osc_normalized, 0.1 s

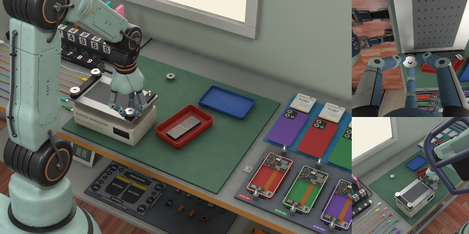R 313 -7 140, 0 0 -100, 84 -55 0, 21, tips 0 -18 146, 15 10 145, -15 11 146. Base. Camera -679 -787 1222, 63 40 -66, 52 -85 -2

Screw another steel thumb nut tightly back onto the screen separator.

[-0.005, -0.001, -0.006, -0.004, -0.009, -0.319, 0.63, 0.000, 0.000, 0.000, 0.000, 0.000, 0.000, 0.000, 0.000, 0.000, 0.000, 0.000, 0.000]
